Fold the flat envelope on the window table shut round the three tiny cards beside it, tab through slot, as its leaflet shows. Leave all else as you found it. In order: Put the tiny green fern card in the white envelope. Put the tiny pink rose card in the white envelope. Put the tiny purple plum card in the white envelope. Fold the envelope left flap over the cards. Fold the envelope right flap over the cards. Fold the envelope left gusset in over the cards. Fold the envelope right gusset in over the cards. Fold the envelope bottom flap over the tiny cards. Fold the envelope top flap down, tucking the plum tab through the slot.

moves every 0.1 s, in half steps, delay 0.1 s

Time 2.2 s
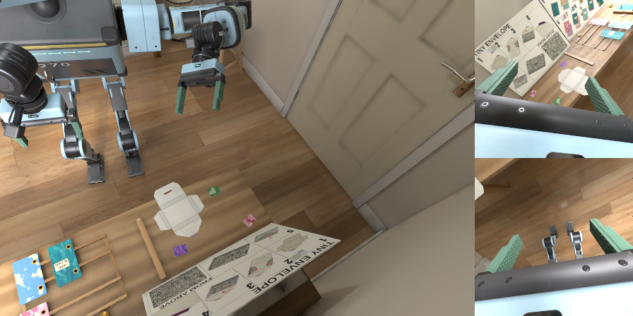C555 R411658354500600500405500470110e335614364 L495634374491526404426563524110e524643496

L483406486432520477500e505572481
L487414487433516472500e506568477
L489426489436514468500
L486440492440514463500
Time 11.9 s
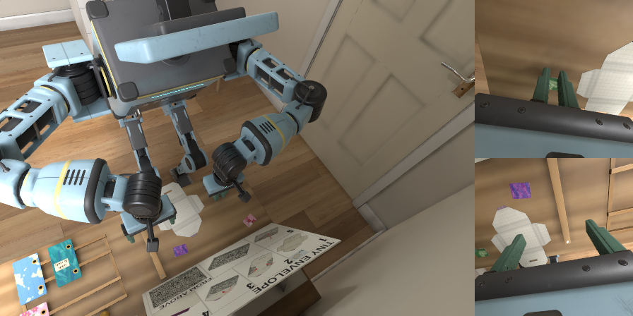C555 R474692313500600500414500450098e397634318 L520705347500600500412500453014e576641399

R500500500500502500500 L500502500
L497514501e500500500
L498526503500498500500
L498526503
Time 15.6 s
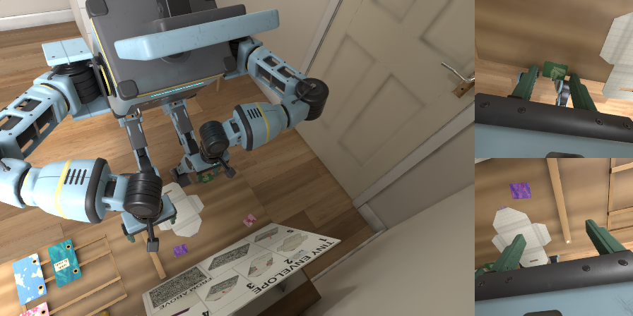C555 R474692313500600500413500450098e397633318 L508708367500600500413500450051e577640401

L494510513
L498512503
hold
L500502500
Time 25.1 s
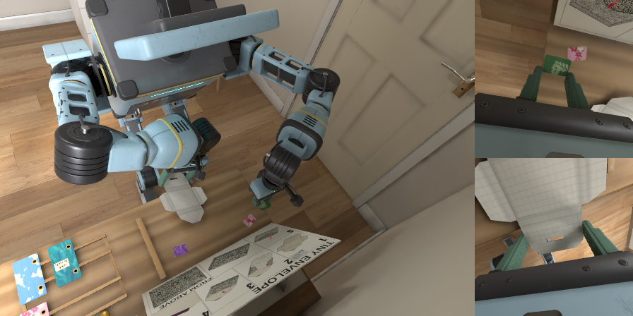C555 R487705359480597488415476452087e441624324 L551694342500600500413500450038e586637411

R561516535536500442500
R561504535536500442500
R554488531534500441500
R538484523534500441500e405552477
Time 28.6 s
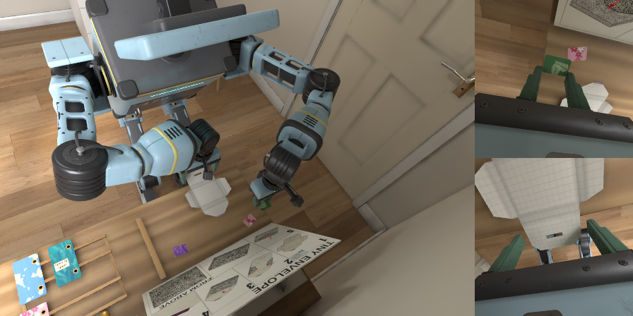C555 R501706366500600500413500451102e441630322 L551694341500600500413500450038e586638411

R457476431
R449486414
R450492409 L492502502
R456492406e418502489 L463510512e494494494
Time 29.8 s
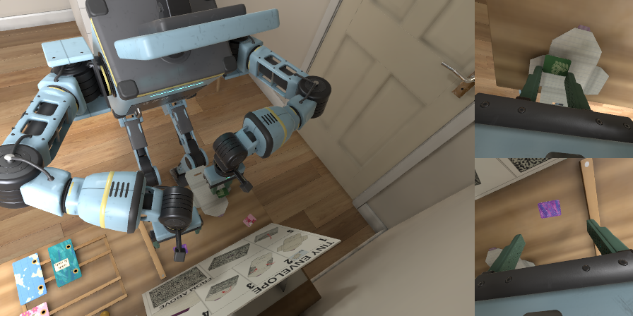C555 R493702304500600501407500464102e417634317 L513704354501600500413500450038e576639400

R528524444498508499500 L461526515
R517520471 L478524507
R508506491 L489522502e494508494
Le497500498
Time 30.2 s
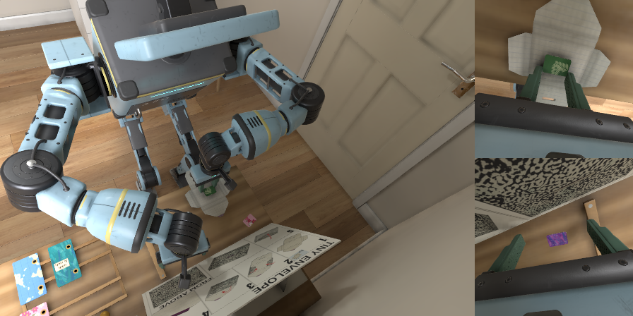C555 R495705298500600500406500466102e422637316 L509709356500600500413500450038e573642397

hold
R500500500 L500500500
hold
R500500500500500500460 L500500500500498500512
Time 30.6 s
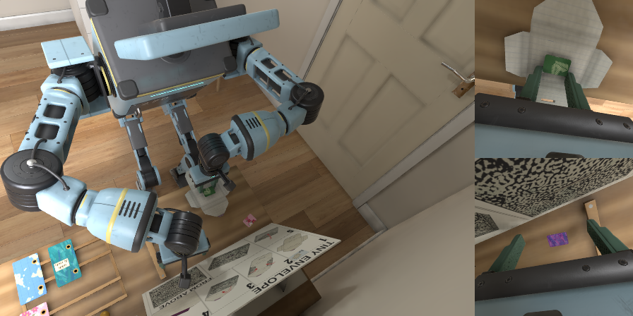C555 R495705298500600500406500466102e422637317 L509709356500600500413500450038e573642397

R500500500500500500460
R500500500500500500460
R500500500500500500460
R500500500500500500460
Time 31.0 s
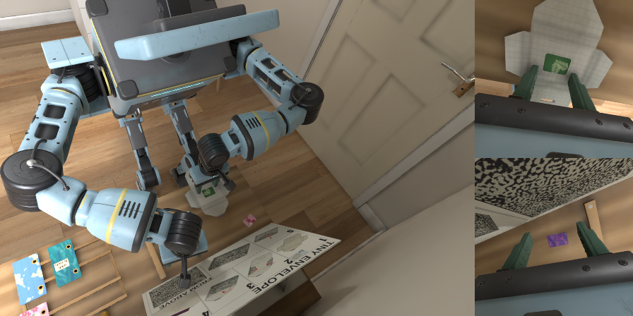C555 R495705298500600500406500466057e422637317 L509709356500600500414500450050e573642397

R500500500500500500460
R500500500500500500471
hold
hold
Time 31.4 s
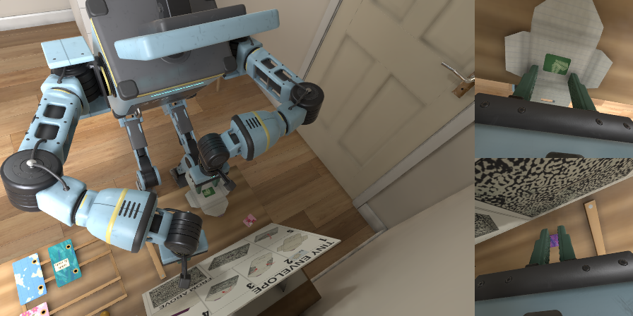C555 R495705298500600500406500466014e422637317 L509709356500600500414500450050e573642398

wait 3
L504496498
L515472488
L531452475500498500500
L555464457500494500500
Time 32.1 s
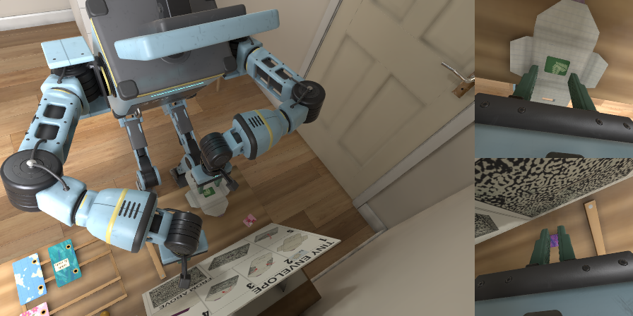C555 R495705298500600500406500466014e422637317 L513703353500600500414500449050e574639399

L576486440500490500500
L586500432500488500500
L586502432500488500500
L586500432500490500500e500504500
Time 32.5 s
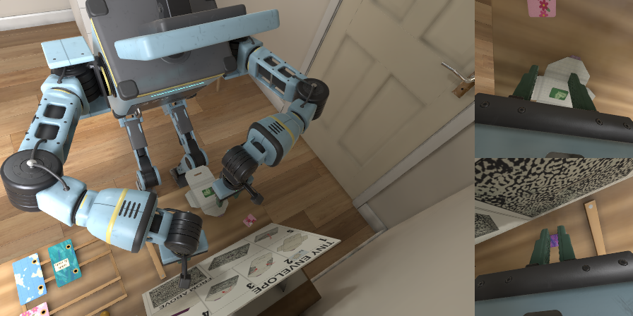C555 R495705298500600500406500466014e422637317 L530702339500600500418500442050e577641401

L583500433500490500500e491504492
L578506437498490499500e486506486
L567512446498492499500e484512485
L540508469
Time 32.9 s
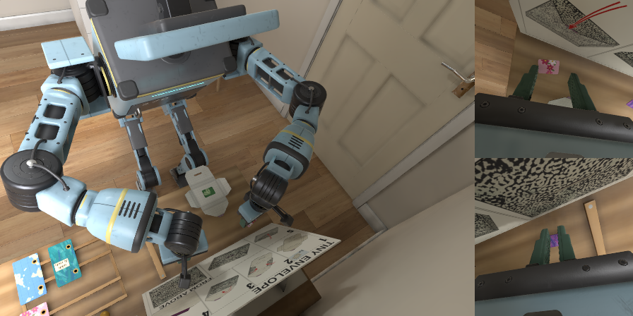C555 R495705298500600500406500466014e422637317 L547703326499600500423500437050e574642398

hold
L501500498
hold
L500502500500498500464
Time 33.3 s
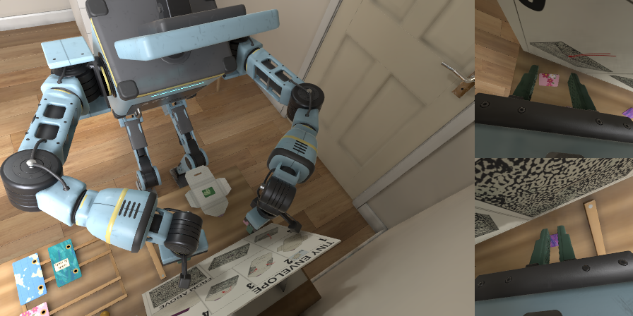C555 R495705298500600500406500466014e422637317 L549703325500600500423500436050e574643398

L502510501
L505518503
L505522503
L502524501
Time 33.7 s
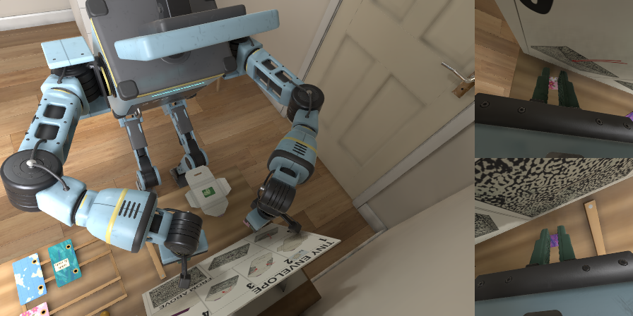C555 R495705298500600500406500466014e422637317 L550707325500600500423500436014e574644398

L500522500
L499518502
L496510507
L491508511500502500500
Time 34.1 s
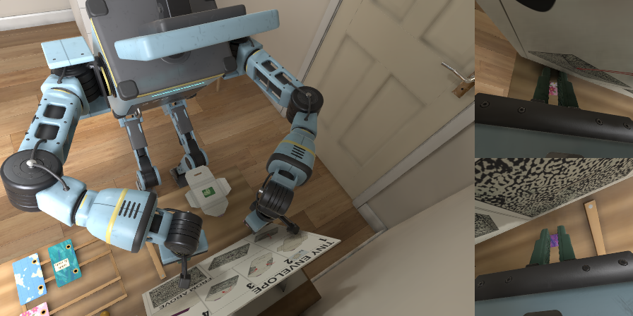C555 R495705298500600500406500466014e422637317 L550709325500600499423500436014e575646398

L488508511502512501500
L486508510502522501500
L485508512502526501500
L481508514502526501500
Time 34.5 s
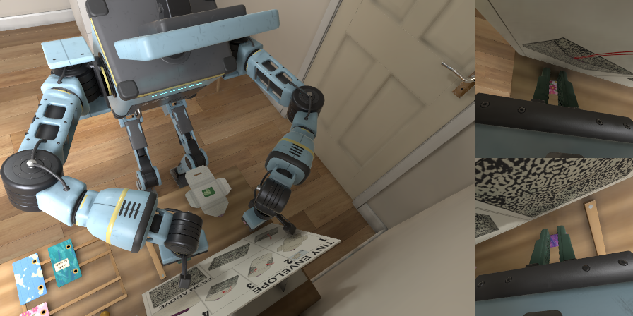C555 R495705298500600500406500466014e422637316 L548709327501600499416500446014e575646399

L481508518502526501500
L481508521502528501500
L481508526502528501500
L481506533502526501500
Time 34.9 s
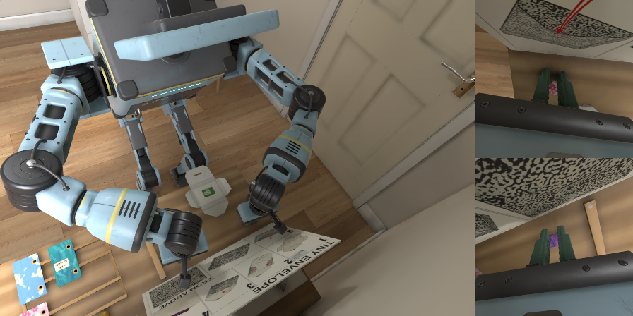C555 R495705298500600500406500466014e422637317 L544709330501600499406501465014e577646400

L483506544502520501500
L483506551502512501500
L484506557501506503500
L486506558
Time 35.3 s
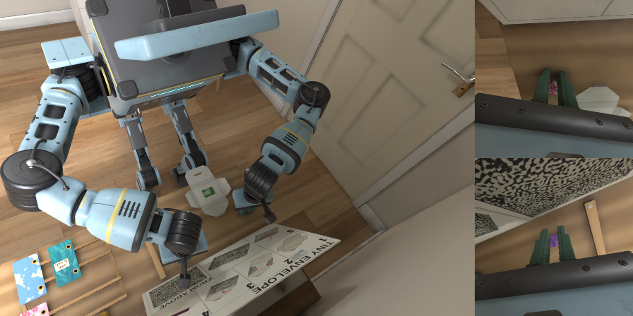C555 R495705298500600500406500466014e422637317 L541709341500600500403500475014e582645405

L487506556502496501500e524492528
L486506558502490501500
L486506558502486501500
L488506554502486501500
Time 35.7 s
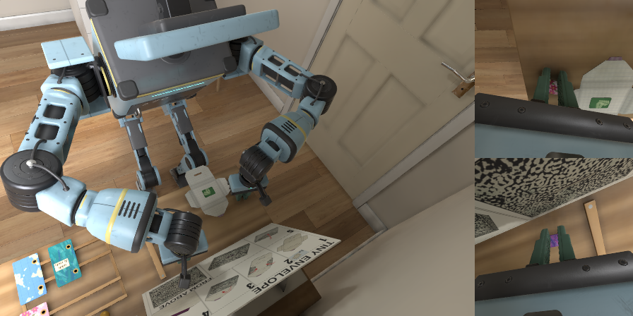C555 R495705298500600500406500466014e422637317 L538709354500600499405500468014e587643411

L484506557502484501500
L481506557502480501500
L482506553502476501500
L483506544502476501500
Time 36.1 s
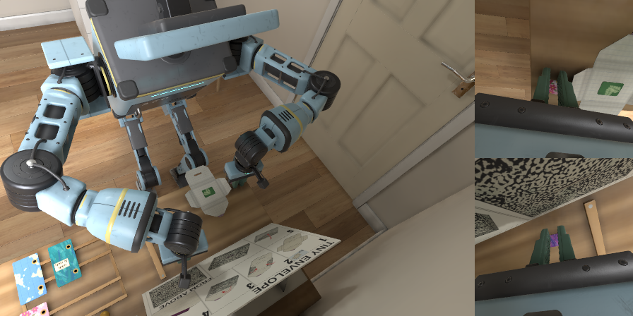C555 R495705298500600500406500466014e422637317 L534709365501600499411500454014e591643416

L490506527502484501500
hold
hold
hold
L494504513e502496504
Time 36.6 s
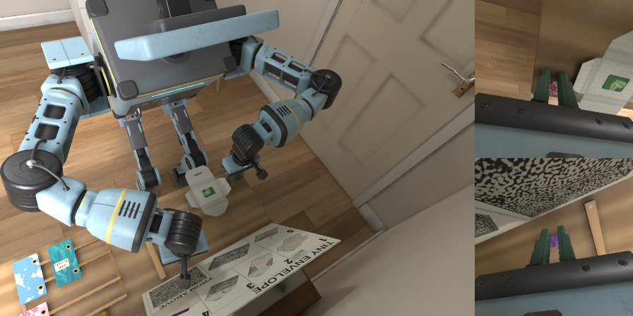C555 R495705298500600500406500466014e422637317 L533709367501600499413500450014e591643417

L490504519
L488504518
L491504513
L493504510
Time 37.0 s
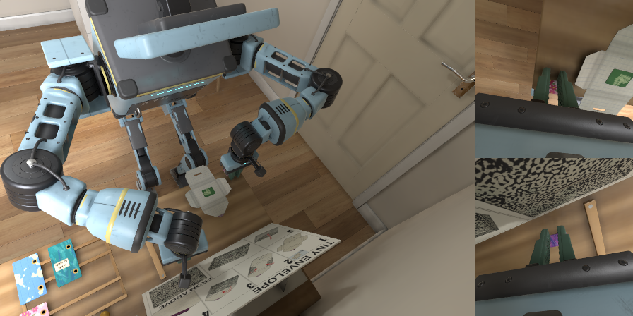C555 R495705298500600500406500466014e422636317 L531709370501600499413500450014e591642417

L498500503
L500490500
L503478495
L503480492
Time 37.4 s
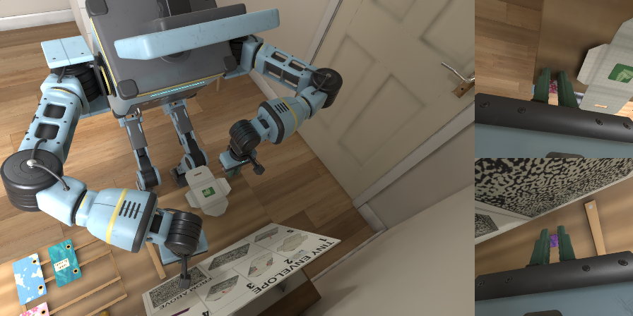C555 R495705298500600500406500466014e422636317 L531708371500600500413500450014e592641418

hold
hold
hold
L491502513500500500537
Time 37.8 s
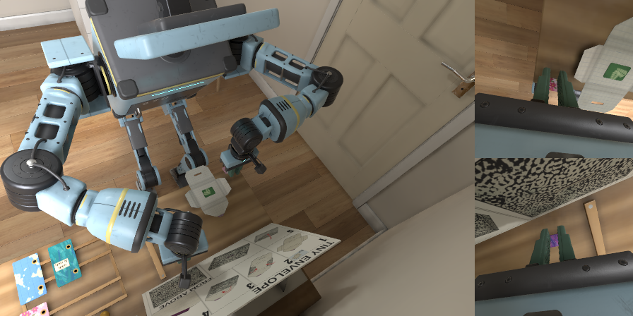C555 R495705298500600500406500466014e422636317 L531706371500600500413500450014e591641418

L484504528
L481506533
L479506532
L482508527e499500497
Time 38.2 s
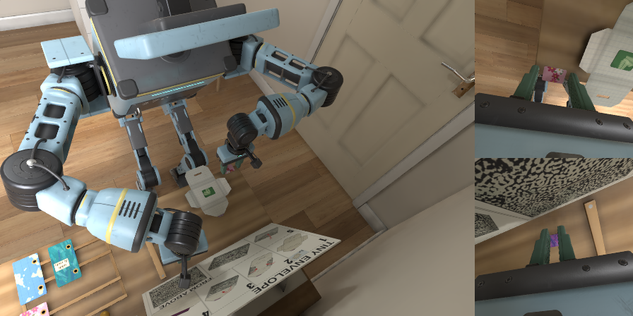C555 R495705298500600500406500466014e422636317 L527707377500600500413500450051e592641418

L487510520e498500496
L493512510e498504499
L498512503e500502500
Le502504501
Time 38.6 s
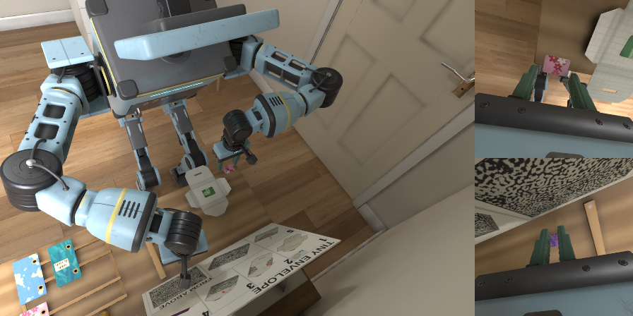C555 R495705298500600500406500466014e422636317 L525709379500600499413500450050e591641418

hold
hold
hold
L499502502
L498500503
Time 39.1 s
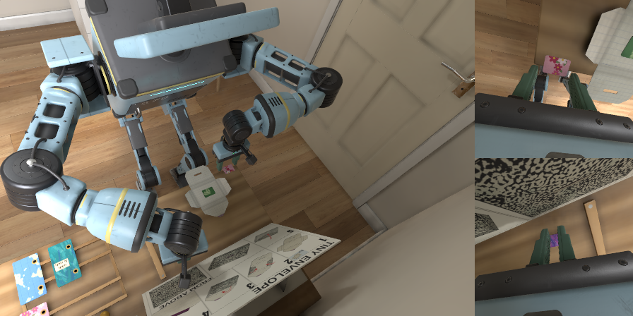C555 R495705298500600500406500466014e422636317 L525709379501600500413500450051e591642417

L498502503
L499506502
hold
hold
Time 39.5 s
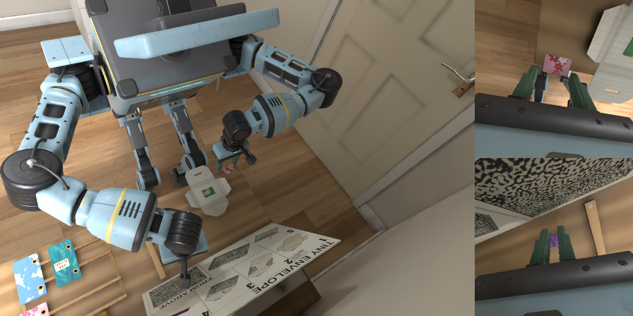C555 R495705298500600500406500466014e422636317 L525710380500600500413500450051e591642417

hold
L500500500500500500497
L500500500500500500496
L500500500500500500497
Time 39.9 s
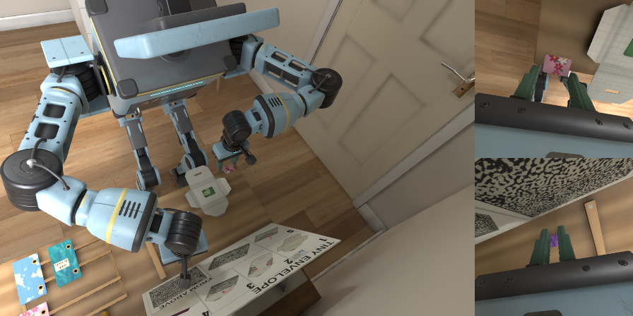C555 R495705298500600500406500466014e422636317 L525710380500600500413500450045e591642417

hold
L500500500500500500497
hold
L500500500500500500497
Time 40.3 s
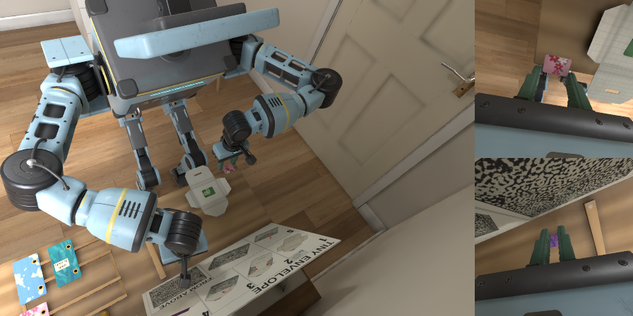C555 R495705298500600500406500466014e422636317 L525710380500600500413500450042e591642417

hold
L500500500500500500497
hold
hold
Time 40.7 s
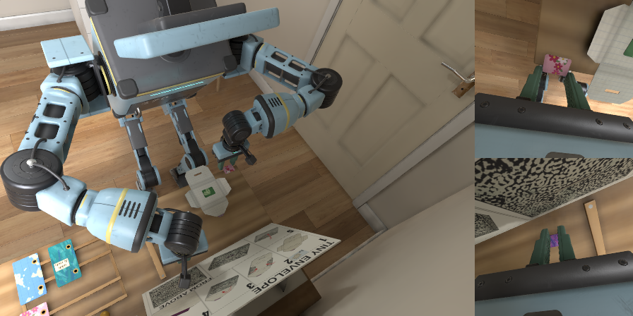C555 R495705298500600500406500466014e422636317 L525710380500600500413500450038e591642417

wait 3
L492476487
L482456469
L468466447
R500500500 L458488429
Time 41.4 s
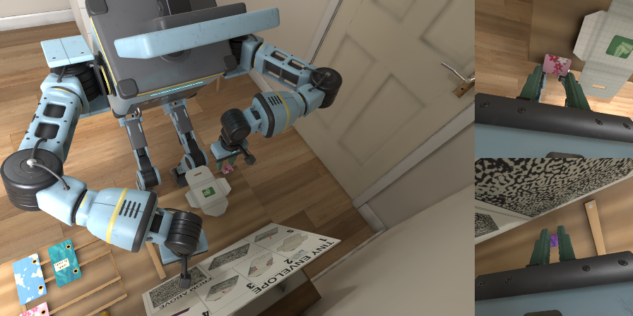C555 R495705298500600500406500466014e422636317 L520704371500600500413500450038e587639412

L452498420e444496436
L453502423500498500500
L463510440
L474518459
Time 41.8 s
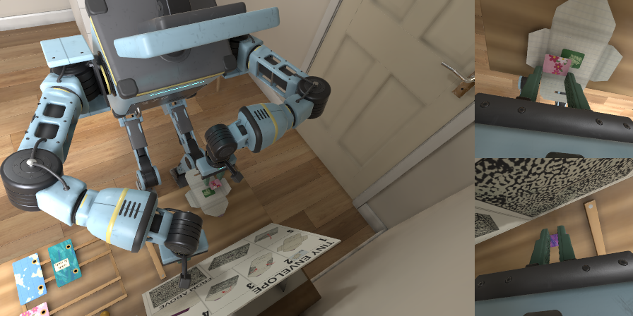C555 R495705298500600500406500466014e422636317 L512705358500600501414501450038e575640400

L487520477
L493520488
L498512496
hold
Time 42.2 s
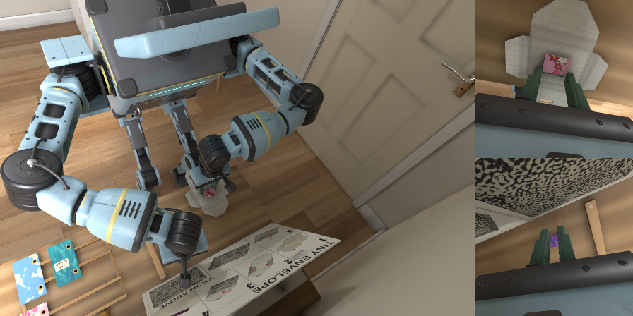C555 R495705298500600500406500466014e422636317 L510708354500600500414500449038e573642397

hold
R499516502
R499532502
R499532502
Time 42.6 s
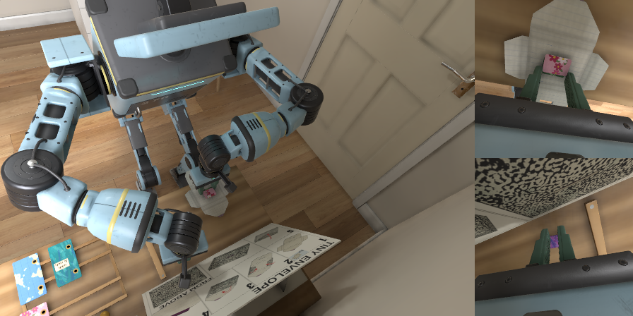C555 R495709298500600500406500466014e422638316 L510708354500600500414500449038e573642397

R500522500
R500510500
hold
L501502498
hold
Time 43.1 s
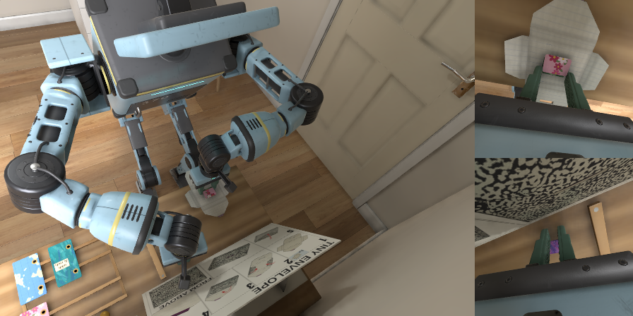C555 R495711298500600500406500466014e422639316 L510708354500600500414500449038e573642397

L500500500500500500513
R498506506 L500500500
R494504516
R488504533
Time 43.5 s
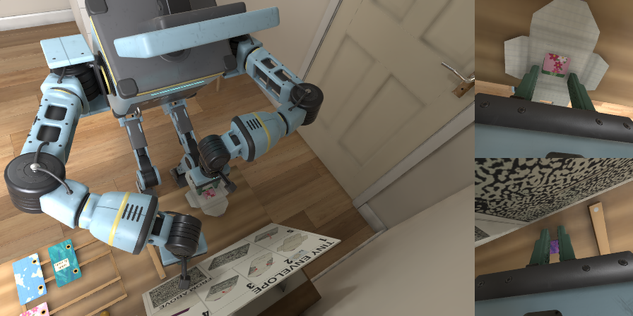C555 R495711299500600499406500466014e421639316 L510709354500600500414500449051e573642397

R480506544 L502496501
R478506551 L507470504
R478506555 L519448510
R479506558e478492500 L547456527
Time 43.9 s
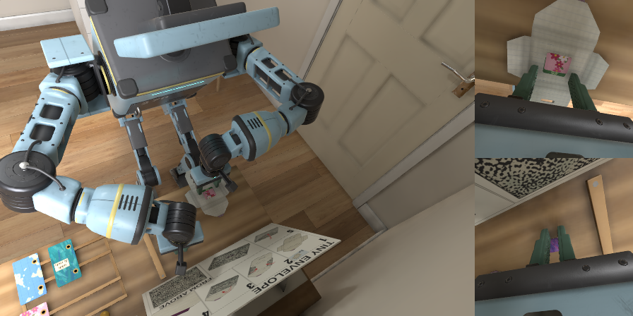C555 R491711310500600499406500466014e416638316 L512703356500600500414500449051e575639399

R480506556e483492501 L575480543
R479508558502498501500e483494501 L586490547
R479508558502496501500 L588492549
R479508553502492501500 L586492548
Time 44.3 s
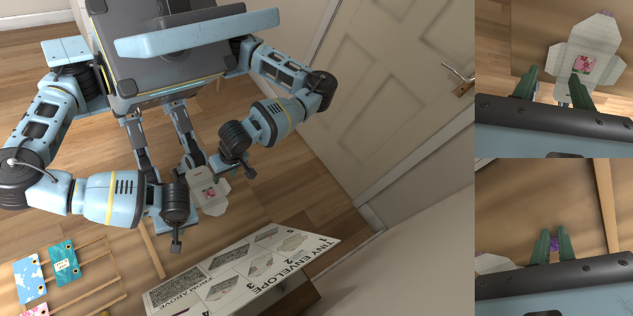C555 R488710320500600499406500465014e412635316 L527699364500600499414500449051e589638415

R481508547502488501500 L586492548
R482508546502488501500 L586492547e545496588
R480508544502486501500 L580492546e537498585
R480508544502486501500 L549494528e521498552
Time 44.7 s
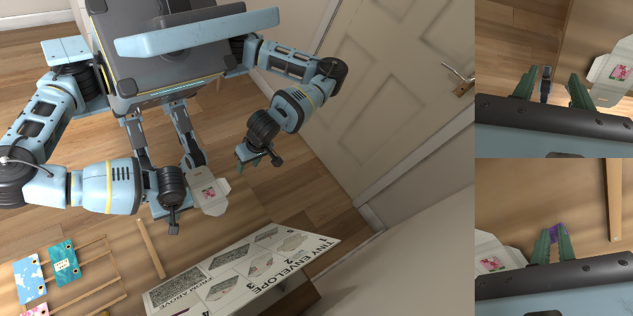C555 R484710330500600499410500457014e410635316 L546698375500600500414500449051e599638434

R480510542502486501500 L516500508
R486510524500490500500
L498500499
hold
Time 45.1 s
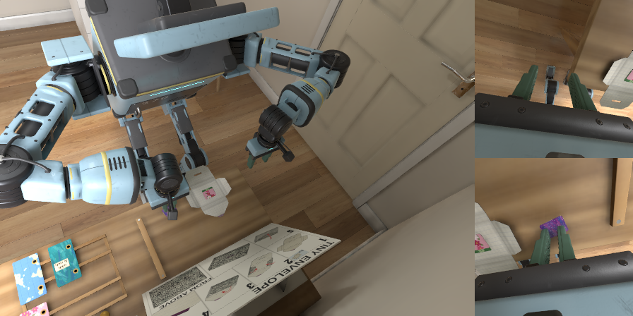C555 R481710337501600499414500450014e409635316 L550697377500600500414500449051e600638436

R499508502
hold
R500500500
R502492497502498501500
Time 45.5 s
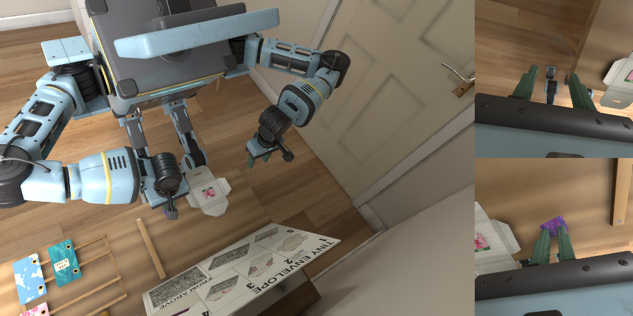C555 R481710337500600500414500450014e409635317 L550697377500600500414500449051e600638436

R512490479502486501500e506490502
R523490462500474500500
R528496466500470500500
R525502476500472500500
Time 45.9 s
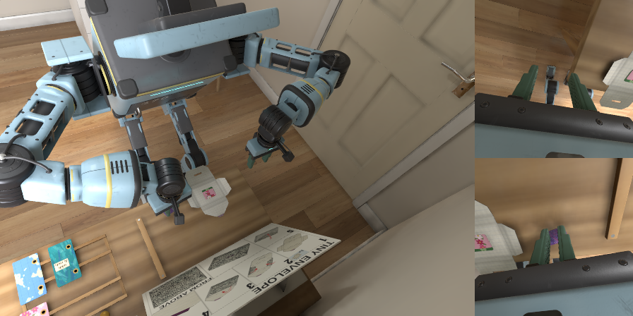C555 R484709331500600500423500437014e411634317 L550697377500600500414500449051e600638436

R515510488500482500500
R504516498
R494512506
R489504509
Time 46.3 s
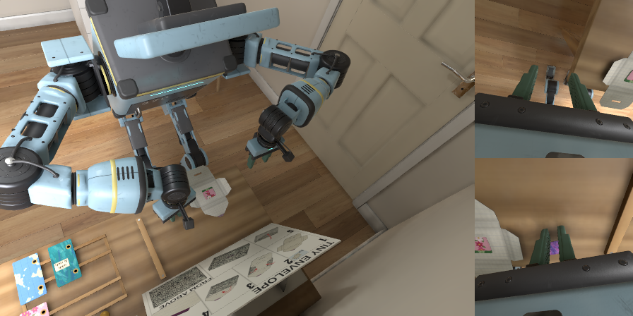C555 R486711330500600500428500431014e413636316 L550697377500600500414500449051e600638436

R485504512500508500500
R483504511500518500500
R481504514500522500500
R482504517500522500500
